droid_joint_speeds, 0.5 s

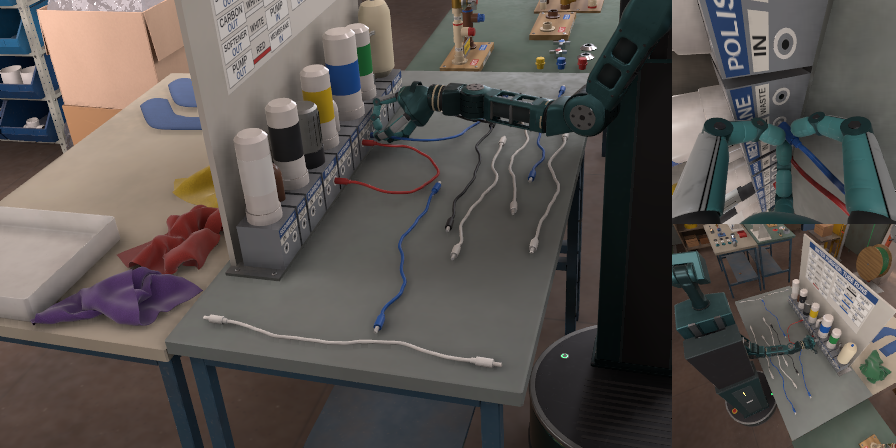R joints 107 19 73 91 -13 118, -7 -618 45, 25 -81 -53, 41 59 -70, 13, tips 0 -8 130, 15 9 138, -16 9 138. Torso joints 661. Base. Camera 1656 18 850, -79 -36 -50, -35 93 -12

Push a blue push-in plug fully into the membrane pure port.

[0.02, -0.07, -0.06, 1.08, -0.11, -1.06, 0.84, 0.000, -0.016, 0.011, 0.000, 0.000, -0.001, 0.000, 0.000, 0.000, 0.000, 0.000, 0.000, 0.000]
